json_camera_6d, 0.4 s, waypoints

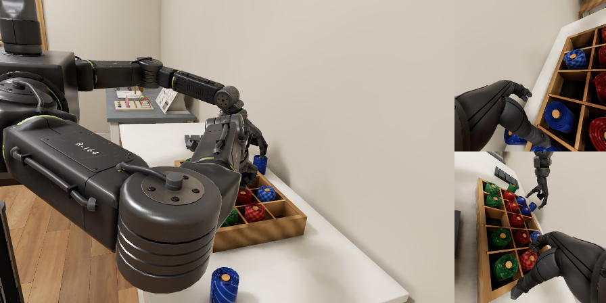R 15 98 710, -9 93 37, 45 -29 84, 74, tips 12 -4 105, 20 82 105, 5 83 105, -8 34 55, -18 32 49. L 76 5 1018, -9 93 36, -97 -16 17, 74, tips 13 4 105, 20 -82 105, 5 -83 106, -8 -34 55, -18 -33 49. Base. Camera 488, 9 -93 -36
{"right": {"position": [0.015, 0.098, 0.710], "rotation": [-0.889, -0.241, 0.390, 0.449, -0.294, 0.844], "gripper": 0.074, "thumb": [0.012, -0.004, 0.105], "index": [0.020, 0.082, 0.105], "middle": [0.005, 0.083, 0.105], "ring": [-0.008, 0.034, 0.055], "little": [-0.018, 0.032, 0.049]}, "left": {"position": [0.076, 0.005, 1.018], "rotation": [-0.213, 0.337, -0.917, -0.973, -0.159, 0.167], "gripper": 0.074, "thumb": [0.013, 0.004, 0.105], "index": [0.020, -0.082, 0.105], "middle": [0.005, -0.083, 0.106], "ring": [-0.008, -0.034, 0.055], "little": [-0.018, -0.033, 0.049]}, "base": [0.000, 0.000, 0.000]}

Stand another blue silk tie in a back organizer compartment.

{"right": {"position": [0.034, 0.114, 0.550], "rotation": [-0.795, -0.290, 0.533, 0.600, -0.246, 0.761], "gripper": 0.074, "thumb": [0.012, -0.004, 0.104], "index": [0.020, 0.082, 0.106], "middle": [0.006, 0.083, 0.105], "ring": [-0.008, 0.034, 0.054], "little": [-0.018, 0.033, 0.050]}, "left": {"position": [0.126, -0.020, 1.107], "rotation": [0.317, 0.374, -0.872, -0.944, 0.038, -0.327], "gripper": 0.074, "thumb": [0.013, 0.004, 0.105], "index": [0.020, -0.082, 0.105], "middle": [0.005, -0.083, 0.106], "ring": [-0.008, -0.034, 0.055], "little": [-0.018, -0.032, 0.050]}, "base": [0.000, 0.000, 0.000]}
